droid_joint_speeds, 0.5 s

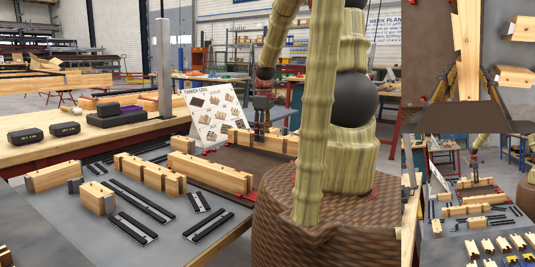R joints 32 19 35 84 -2 43 -43, 528 -311 90, -3 -1 -100, 23 -97 0, 49. Torso joints 208. Base. Camera -278 592 436, 78 -56 -27, -58 -82 0

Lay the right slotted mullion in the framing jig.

[-0.01, 0.00, 0.00, 0.00, 0.00, 0.00, 0.01, 0.72, 0.000, 0.000, 0.000, 0.000]
